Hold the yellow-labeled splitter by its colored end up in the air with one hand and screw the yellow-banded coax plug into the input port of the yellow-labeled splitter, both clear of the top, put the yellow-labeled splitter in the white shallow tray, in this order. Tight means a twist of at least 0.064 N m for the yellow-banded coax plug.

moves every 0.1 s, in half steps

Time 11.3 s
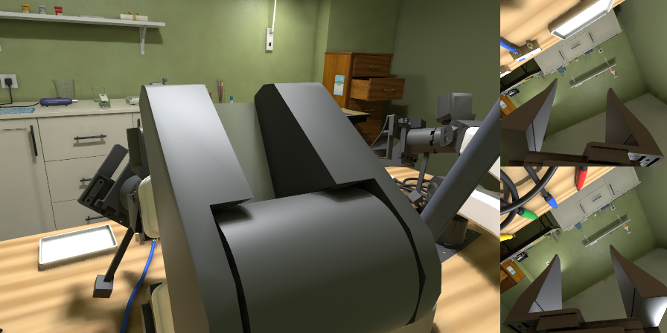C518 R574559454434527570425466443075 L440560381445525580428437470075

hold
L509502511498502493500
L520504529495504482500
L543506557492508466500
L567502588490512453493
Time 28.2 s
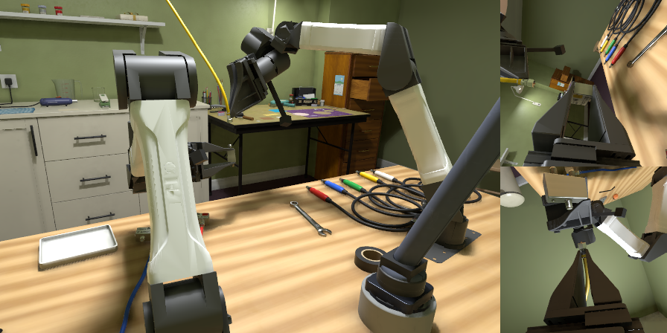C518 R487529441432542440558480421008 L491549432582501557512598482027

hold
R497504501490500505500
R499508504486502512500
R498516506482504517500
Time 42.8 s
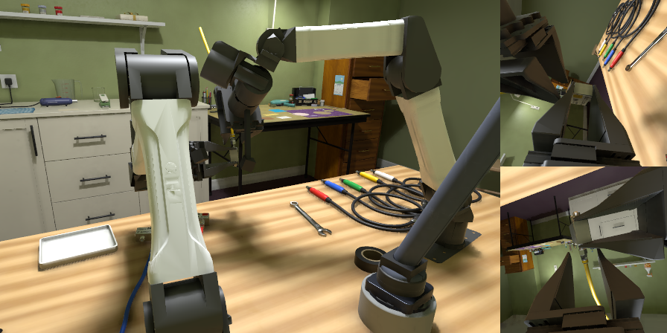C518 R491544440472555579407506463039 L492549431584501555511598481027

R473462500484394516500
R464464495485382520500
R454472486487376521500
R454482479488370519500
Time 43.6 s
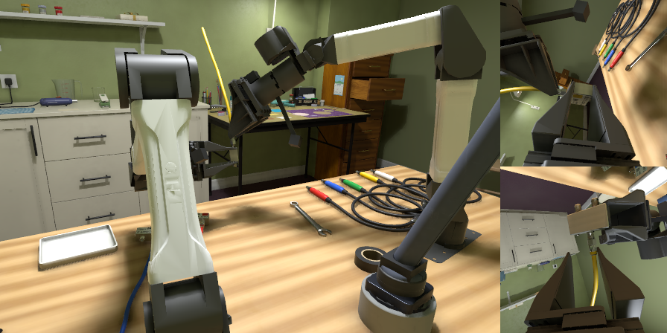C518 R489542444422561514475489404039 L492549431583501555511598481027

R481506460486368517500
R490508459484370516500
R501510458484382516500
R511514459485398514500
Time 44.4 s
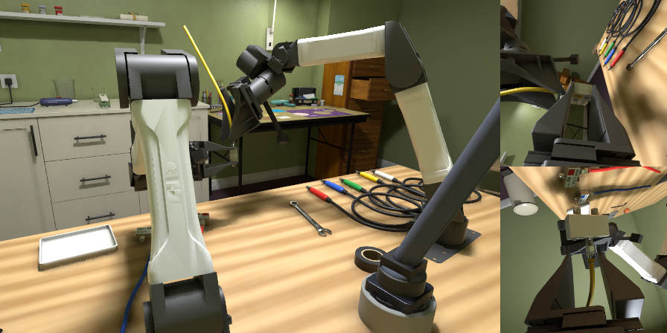C518 R486544439433551446555485418039 L492549431583501556511598481027

hold
hold
hold
hold
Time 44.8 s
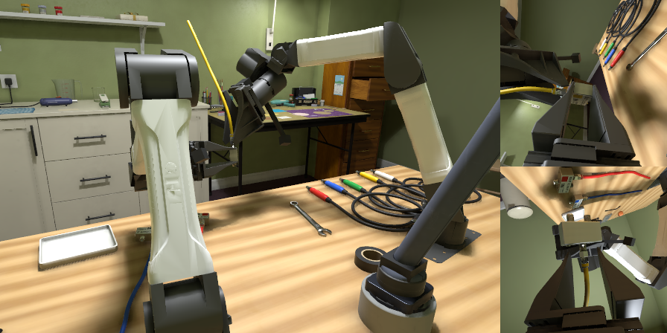C518 R487545438435551443557483420039 L492549431583501556511598481027

R508498496498498499500
R516496495496500499470
R518496495
hold
hold
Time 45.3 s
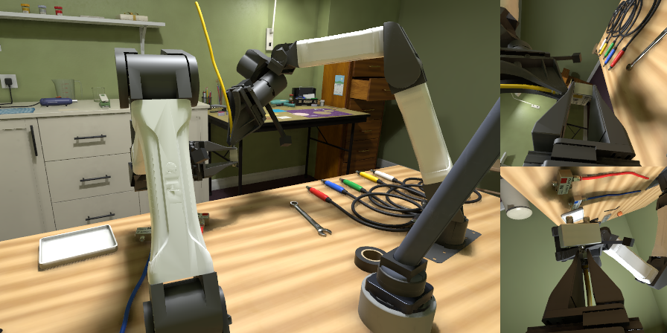C518 R488545438435550443557482420011 L492549431583501556511598481027

R514492496501502498500
R506492500505520497500
R501492504512542495500
R500492508517572493500
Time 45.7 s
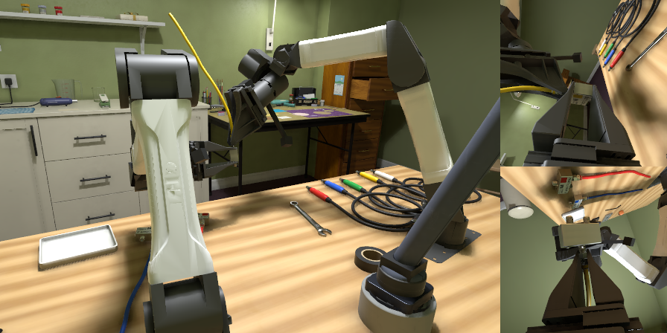C518 R488545437433550445555483418011 L492549431584501555511598482027

R497490516521598488500
R493490521521616486500 L491478508508496502500
R490490524519628485500
R490498526518632483500
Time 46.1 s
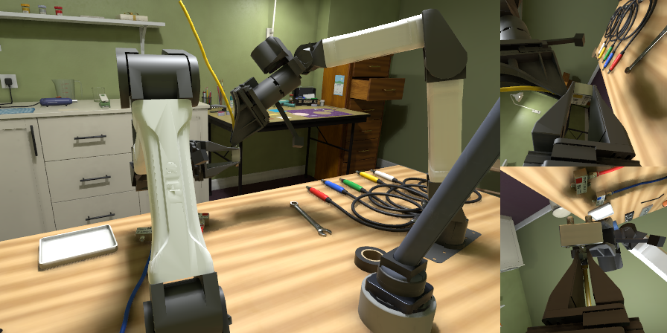C518 R489545437422560481516490402011 L493548430585501553510598483027

R492504525520634483500
R495504523522634484500
R504502522524636484500
R506502521524634484500
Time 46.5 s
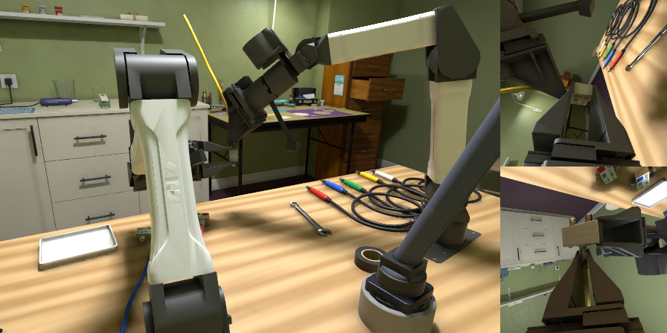C518 R488545438432566531460501409011 L492548430584501554510598484027

R509502519525632487500
R514502515526620489500
R520502510524602491500
R522504505518574495500
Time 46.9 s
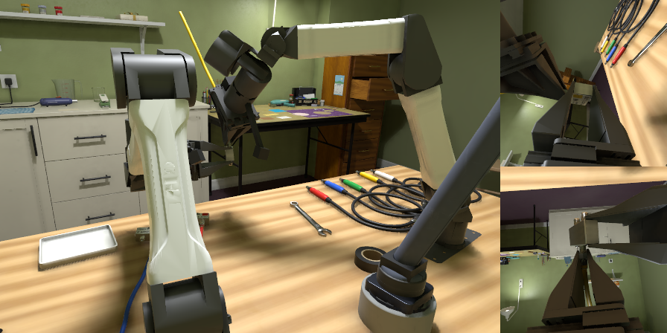C518 R486545441465565568418514444011 L490548431583501556510598484027

R523506501
hold
R518508497505514497528
hold
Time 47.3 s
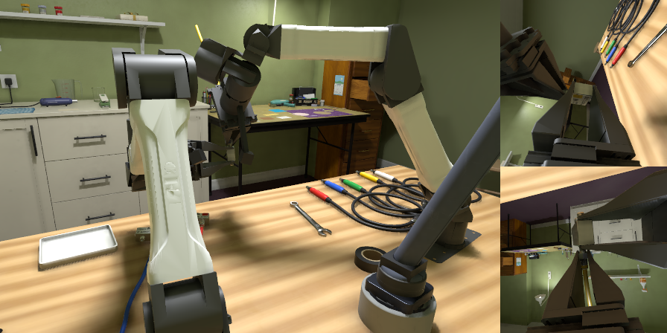C518 R488545441477562575409515461022 L491548431583501556510598484027

R507508498504504495500
hold
R500504500503500499500
R496494501499484504500
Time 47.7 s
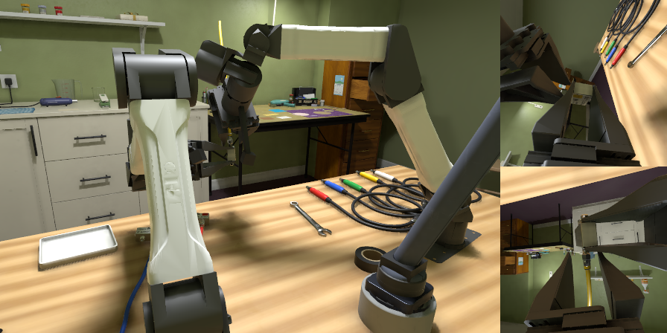C518 R489545441479562576409516462039 L491548431583501556510598484027

R493482502493464508500
R491478501488438513500
R487468494484416518500
R478466495482400524500
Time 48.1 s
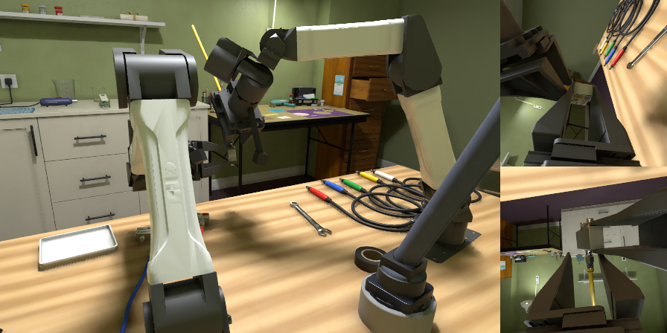C518 R491546441466565568416512447039 L492548431583501555510598483027

R471468493484390524500
R464472489483384526500
R461472486485382527500
R459472483487380529500
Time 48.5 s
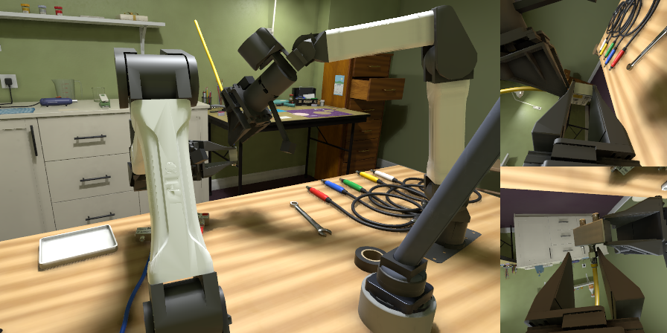C518 R491546443438568539446499416039 L492548431583501555511598483027

R460474481485380529500
R472478475483380528500
R487488469480380525500
R492496466478380523500
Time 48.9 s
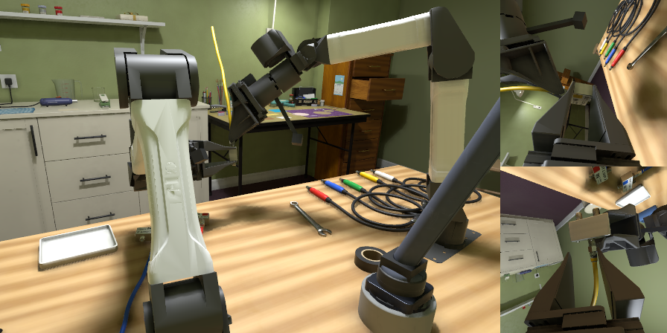C518 R489544443422562499492488401039 L492548431583501555511598483027

R496504465477380520500
R503508465478390518500
R511510466478406516500
R518510468484430512500
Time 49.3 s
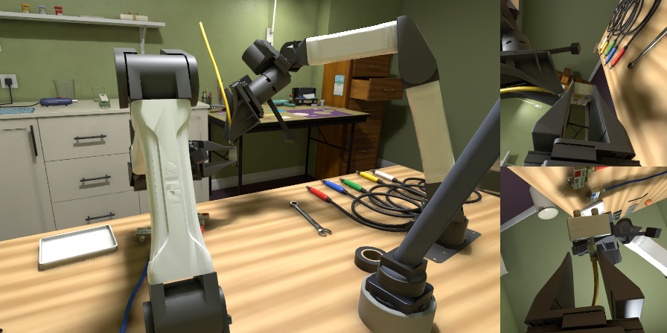C518 R486544442428554457539481410039 L492548431583501556511598483027

R522510471
hold
hold
hold
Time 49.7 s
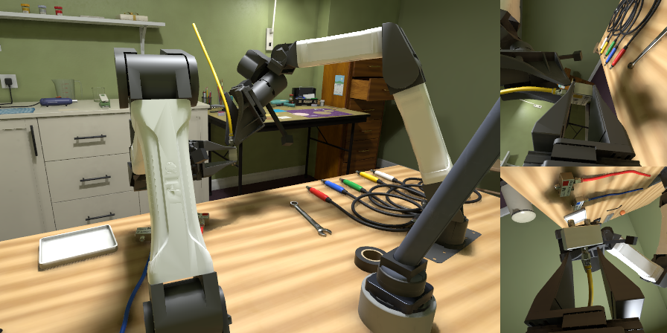C518 R488545439435551443555479419039 L492548431583501556511598483027

hold
hold
hold
hold
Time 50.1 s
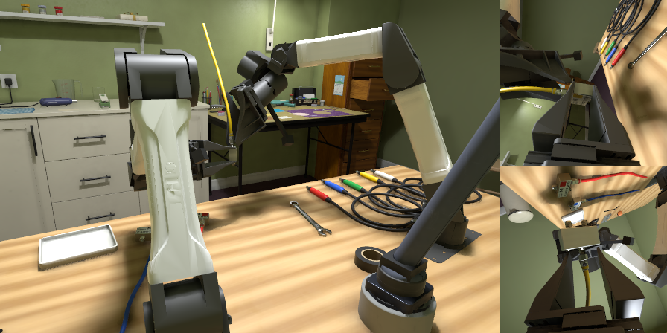C518 R489545438436551442556479420039 L492548431583501556511598483027

R493496496497496503500
R490494491497494503470
R488494490
hold
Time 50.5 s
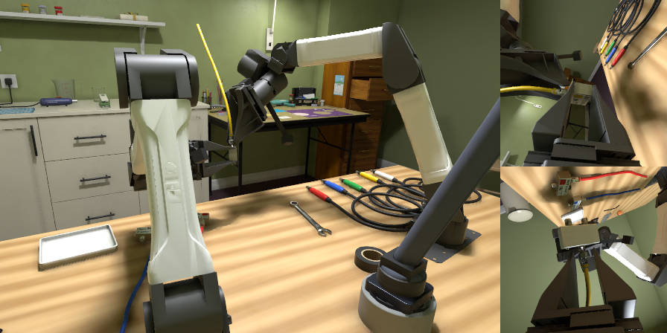C518 R488544438436550442556479420017 L492548431583501556511598483027

R494500494497496501500
R494500494497500501500
R492496498502518501500
R491492501507542498500
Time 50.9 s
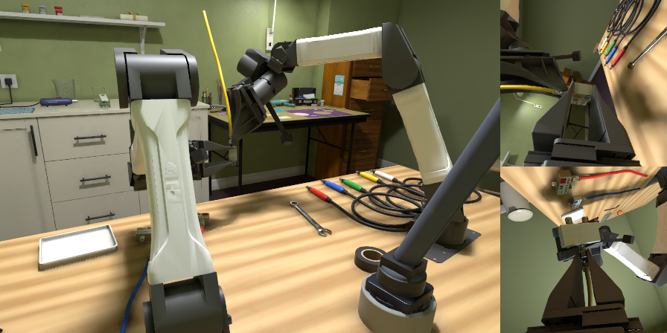C518 R488544438436550442556479420012 L492548431583501556511598483027

R492490504511572493500
R492488506514598488500
R488488513513616485500
R484488516511626485500
